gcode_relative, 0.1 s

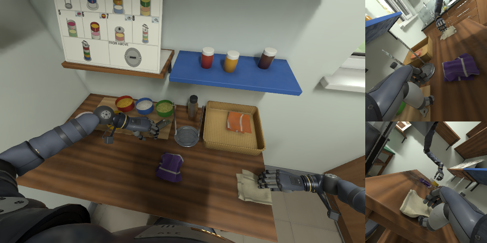R 329 -323 29, 1 54 -84, 1 84 54, 36, tips 15 22 124, 21 72 125, 4 72 125, -13 73 122, -27 75 109. L 458 218 113, 6 -17 -98, -29 94 -18, 40, tips 15 -20 125, 21 -75 125, 4 -75 125, -13 -75 122, -28 -77 109. Base. Head 8 52. Camera 125 10 697, 61 9 -79, 14 -99 0

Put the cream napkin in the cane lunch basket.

T1 G91 G1 X0.0 Y3.7 Z-0.2 A0.0 B0.0 C0.0 S35.5
T2 G91 G1 X0.0 Y0.0 Z0.0 A0.0 B0.0 C0.0 S40.3
